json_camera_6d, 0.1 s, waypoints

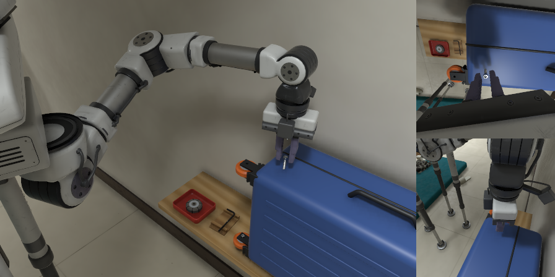R 181 39 816, 3 82 57, 91 22 -35, 19. Base. Camera 878, -2 -82 -57
{"arm": {"position": [0.181, 0.039, 0.816], "rotation": [0.414, -0.533, 0.738, 0.910, 0.217, -0.353], "gripper": 0.019}, "base": [0.000, 0.000, 0.000]}

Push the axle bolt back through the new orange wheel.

{"arm": {"position": [0.180, 0.039, 0.816], "rotation": [0.425, -0.529, 0.735, 0.905, 0.224, -0.362], "gripper": 0.000}, "base": [0.000, 0.000, 0.000]}
